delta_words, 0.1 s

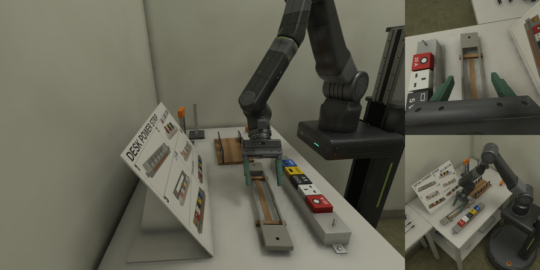R 157 348 486, -6 74 -67, -100 0 8, 78. Base. Camera 418, -2 37 93, 100 6 0

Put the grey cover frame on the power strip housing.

R down 5 near 4 tipaway 0 B500500500
